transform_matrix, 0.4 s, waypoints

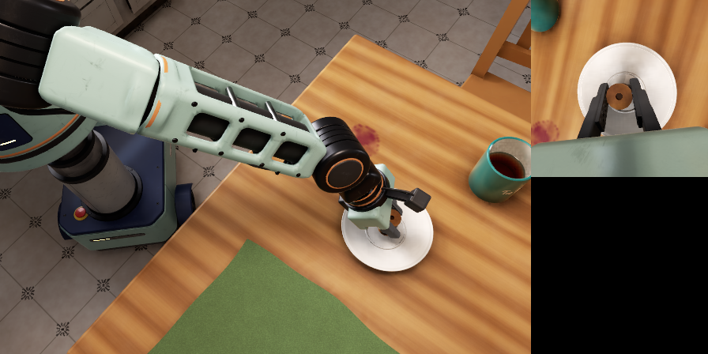R 405 703 29, 17 49 -85, 94 -34 0, 28. Camera 635 506 727, -45 -1 -89, 11 99 -7
matrix: 0.288 0.942 0.174 0.405 0.802 -0.336 0.494 0.703 0.524 -0.003 -0.852 0.029; gripper: 0.028

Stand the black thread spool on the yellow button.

matrix: 0.285 0.944 0.168 0.404 0.807 -0.330 0.489 0.703 0.517 -0.004 -0.856 0.027; gripper: 0.054
